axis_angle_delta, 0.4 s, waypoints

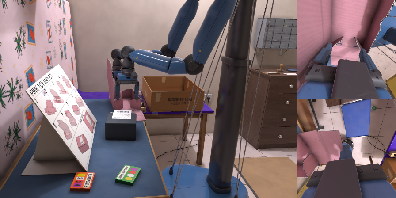R 502 -303 27, 0 14 -99, 9 -99 -14, 0. L 474 30 81, 2 0 -100, -100 -8 -2, 86. Base. Camera 593 1256 467, -18 -94 -30, -98 18 3

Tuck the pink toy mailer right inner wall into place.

right position: 0.0 1.2 1.3; rotation: 0.99 0.11 0.01 17.8; gripper: 0.0
left position: -0.1 0.0 -1.7; rotation: -0.25 0.95 0.17 1.3; gripper: 8.6
base: 0.0 0.0 0.0
